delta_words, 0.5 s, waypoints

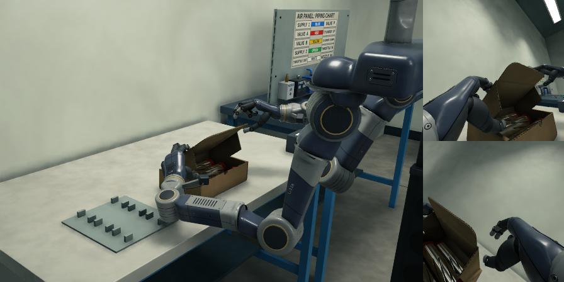R 119 411 1477, -79 62 -3, -62 -78 10, 45, tips 15 17 125, 24 77 125, 6 77 125, -10 40 66, -22 39 59. L -47 490 1279, 37 32 87, 40 79 -46, 71, tips 15 -5 124, 23 -92 125, 6 -90 125, -10 -40 66, -21 -39 59. Base. Camera 610, 1 31 95, 100 -4 0

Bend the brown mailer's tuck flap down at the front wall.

R left 2 up 45 near 24 tipaway 5 cw 15 tipright 5 open 1t501500500i500500500m500500500r500500500l500500499 L down 1 away 1 tipright 1 close 6t500500500i500506501m500504500r500500500l501500500 B500500500
